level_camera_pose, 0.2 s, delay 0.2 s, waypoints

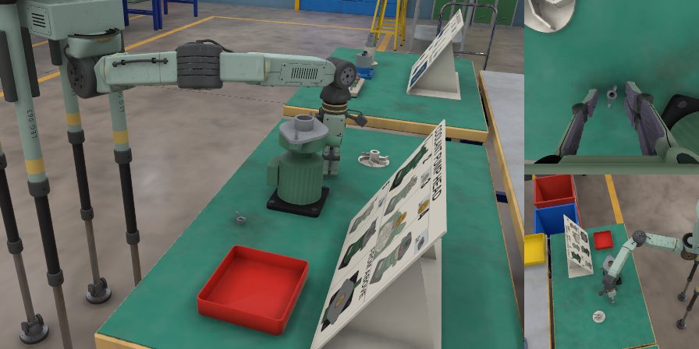R 194 560 1211, 0 100 -1, -7 -1 -100, 44. Base. Camera 585, 1 44 90, 100 -3 0
R548640553500600499493499400044 B500500500

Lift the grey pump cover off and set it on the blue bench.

R549621552523597496490499401064
